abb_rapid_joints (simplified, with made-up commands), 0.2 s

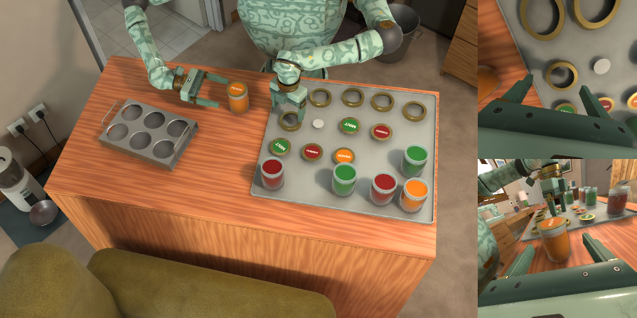R joints 104 63 -116 101 -9 57 -131, 496 -161 75, 5 99 -14, 100 -5 1, 94. L joints 114 22 -98 93 132 -103 74, 524 72 63, 1 -1 -100, 46 89 0, 91. Torso joints 236. Base. Camera 1493 249 1297, -51 -20 -84, -23 97 -9
T_ROB_R: MoveAbsJ [104.3,63.0,-116.1,101.1,-8.6,56.9,-130.7], v10, fine, tool0;
T_ROB_R: g_MoveTo 94.0;
T_ROB_L: MoveAbsJ [113.6,22.2,-97.9,92.5,131.8,-102.7,74.1], v10, fine, tool0;
T_ROB_L: g_MoveTo 91.4;
Set_torso [235.6];
Set_base [0.0,0.0,0.0];

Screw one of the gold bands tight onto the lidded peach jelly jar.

T_ROB_L: MoveAbsJ [114.0,22.4,-99.0,92.0,132.4,-102.1,77.4], v30, fine, tool0;
Set_base [-0.1,0.0,0.0];
